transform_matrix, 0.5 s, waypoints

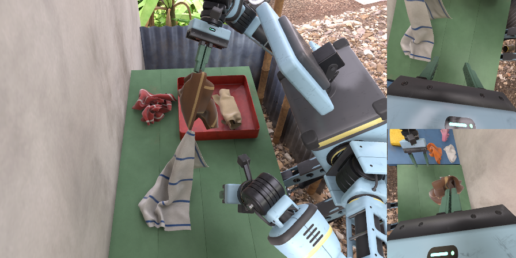R 523 14 440, 29 65 -70, 92 0 39, 3. L 439 272 191, 15 -50 -85, -98 1 -17, 60. Base. Camera 583 736 974, -4 -68 -73, -100 6 0
right matrix: -0.249 0.923 0.294 0.523 0.760 -0.002 0.650 0.014 0.600 0.385 -0.701 0.440; gripper: 0.003
left matrix: -0.092 -0.985 0.148 0.439 -0.865 0.006 -0.502 0.272 0.493 -0.174 -0.852 0.191; gripper: 0.060
base: 0.000 0.000 0.000

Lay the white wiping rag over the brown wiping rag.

right matrix: -0.250 0.922 0.295 0.523 0.760 -0.002 0.650 0.014 0.600 0.387 -0.700 0.440; gripper: 0.000
left matrix: 0.015 -0.978 0.208 0.450 -0.834 -0.127 -0.538 0.248 0.552 -0.165 -0.817 0.212; gripper: 0.054
